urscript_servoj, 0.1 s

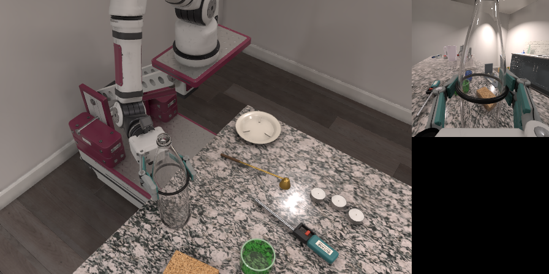R joints 78 46 9 110 126 70 15, 632 -554 1081, 93 -38 -1, -38 -93 1, 80. Torso joints 441. Camera 986 -895 1752, -41 54 -74, 79 61 0
servoj([1.3663, 0.8048, 0.1526, 1.9182, 2.1944, 1.2180, 0.2567])
rq_move(84)
set_torso([0.441])

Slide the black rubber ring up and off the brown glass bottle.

servoj([1.3724, 0.8139, 0.1512, 1.8991, 2.1837, 1.2158, 0.2423])
rq_move(104)
